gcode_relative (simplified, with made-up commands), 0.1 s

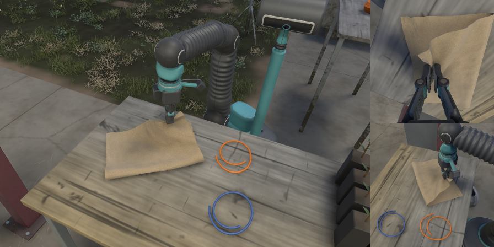R 434 122 97, -1 -3 -100, 45 89 -3, 3. Camera 823 641 662, -49 -56 -67, -77 64 3

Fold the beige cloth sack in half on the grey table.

G91 G1 X-0.5 Y-1.1 Z0.9 A0.4 B0.2 C-1.5 S0.0
